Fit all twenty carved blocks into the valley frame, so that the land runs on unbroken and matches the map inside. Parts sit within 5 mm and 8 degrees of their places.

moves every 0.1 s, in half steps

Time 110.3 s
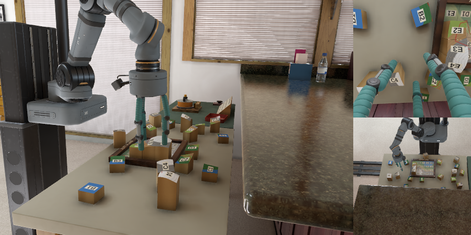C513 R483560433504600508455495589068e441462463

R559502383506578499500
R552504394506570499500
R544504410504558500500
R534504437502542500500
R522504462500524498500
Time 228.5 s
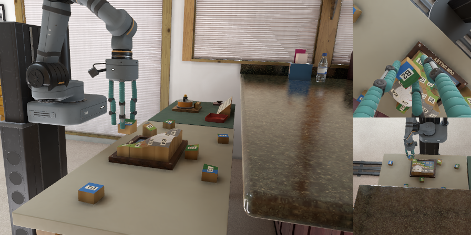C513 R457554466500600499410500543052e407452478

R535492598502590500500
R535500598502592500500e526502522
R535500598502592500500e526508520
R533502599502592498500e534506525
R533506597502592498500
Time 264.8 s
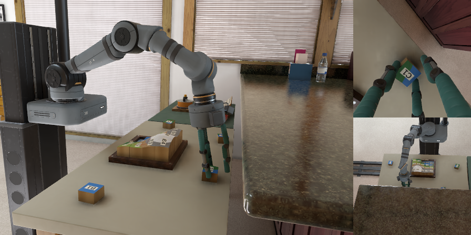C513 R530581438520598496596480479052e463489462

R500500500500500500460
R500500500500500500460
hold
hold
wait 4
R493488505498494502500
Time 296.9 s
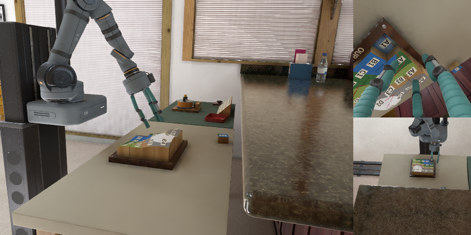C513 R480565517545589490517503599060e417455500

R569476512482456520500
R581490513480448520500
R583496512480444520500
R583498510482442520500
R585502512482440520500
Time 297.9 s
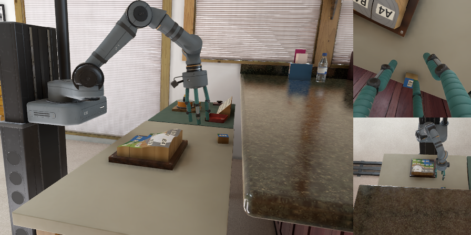C513 R530567526509600498411509544067e474474514

R603540513498426518500
R585534510499438514500
R558524505499458508500
R534514503500476502500
R516504497500490498500
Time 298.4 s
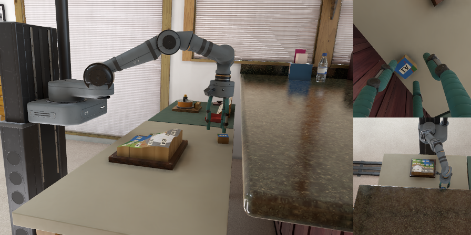C513 R545574529498600500400498505067e490490519

hold
hold
hold
R500512500
R500524498498500498500
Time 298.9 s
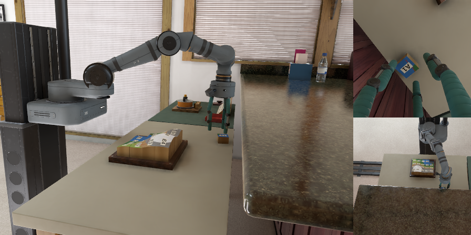C513 R546575529499600500400499504067e490490519

R500528498
R500520500
R500510500
hold
hold
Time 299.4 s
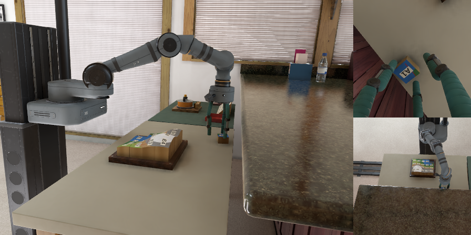C513 R546580529500600500400500504067e490491519

R502502498500500500460
R502506498500500500460
R500504498500500500460
R500502500500500500460
R500500500500500500460
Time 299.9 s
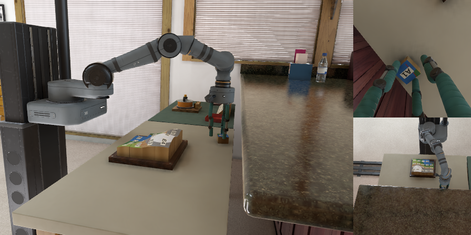C513 R546580529500600500400500504053e490492519

R500500500500500500460
R500500500500500500460
hold
hold
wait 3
R498498500
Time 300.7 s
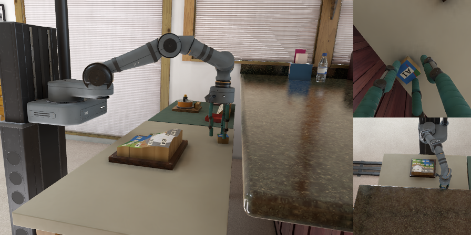C513 R546580529500600500400500504052e490492519

R494488499500502500500
R488472501500508500500
R464446501500524500500
R436424498500540500500
R406414494500556500500
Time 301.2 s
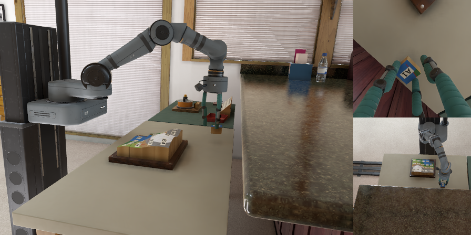C513 R537567528501600499403501526052e482481517

R386422492502570502500
R376448491502576504500
R374472493502578504500
R372490492500578504500
R372498492500578504500e408460472
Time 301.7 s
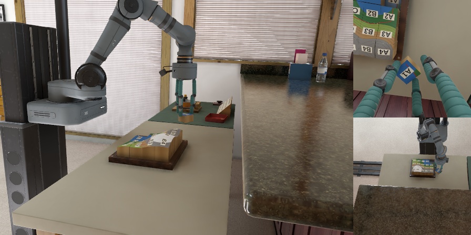C513 R504557526501600499443501582052e455460510

R372500492502580504500
R372500491502580504500
R378508493502576504500
R388520494500570504500
R410542494500556502500
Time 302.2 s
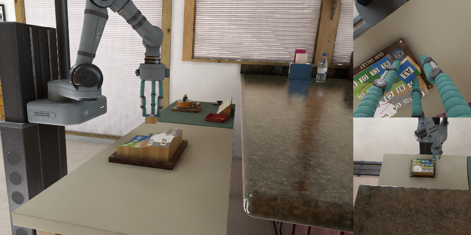C513 R472560523500600499509501600052e431452502

R436558494500538502500
R466554499502522502500
R488536501e516510505
R496516500500502502500e510508501
hold
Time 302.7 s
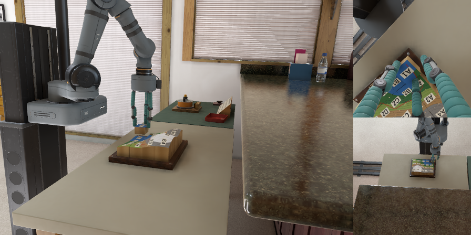C513 R465570522499600499523501597052e432453503

R500500500
hold
hold
hold
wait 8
R507504491
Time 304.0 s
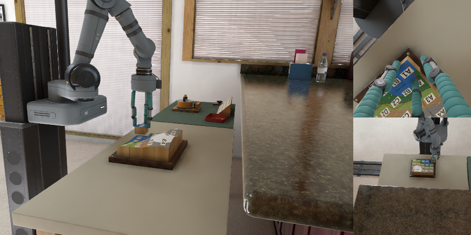C513 R466571522499600499523501597052e432453503

R512508483
R512510483
R507510487
R505516490
R505520492
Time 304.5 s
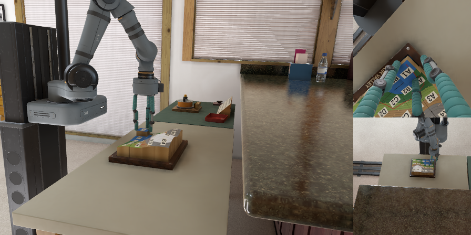C513 R468574519498600499523501597052e435454502

R502516496
R500510500
R500508502500500498500
R500508502e500508498
hold
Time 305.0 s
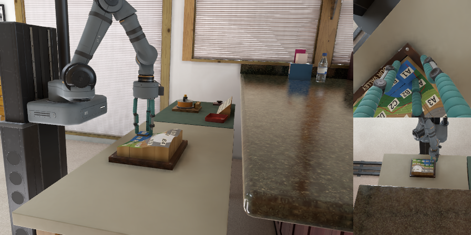C513 R468577519499600499523501597052e437456503

R498502500
hold
hold
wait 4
R500502500500500502510
R500502500500500502508
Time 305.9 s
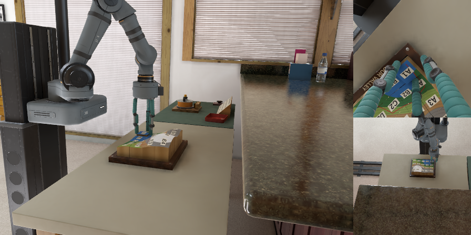C513 R468577519499600499523501597052e437456503

hold
hold
hold
hold
R500488500
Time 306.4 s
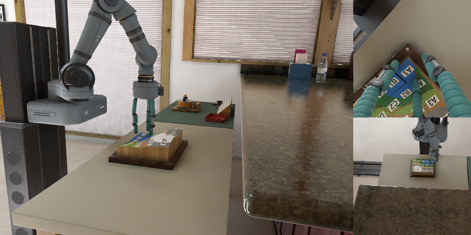C513 R468577519499600499523501597060e437456503

R500472500500500500500
R502446502
R502424502500500500540
R500414500
R500418500502500500500
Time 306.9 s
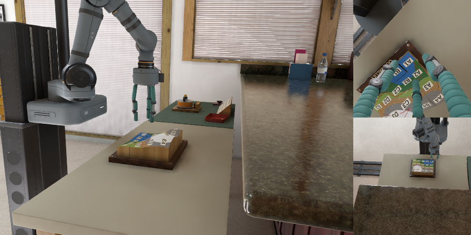C513 R468561519499600499523501597064e427452498

R500438500
R500462500
R502484500
hold
R500500500
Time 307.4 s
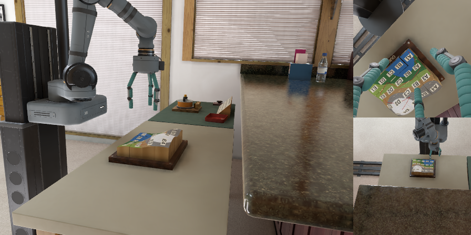C513 R468552519499600500523500597100e422451495

hold
hold
hold
hold
hold
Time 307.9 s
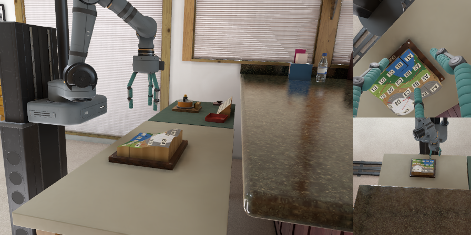C513 R468552519499600500523500597100e422451495

hold
hold
hold
hold
hold
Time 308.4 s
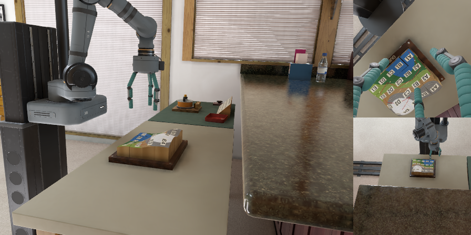C513 R468552519499600500523500597100e422451495

done
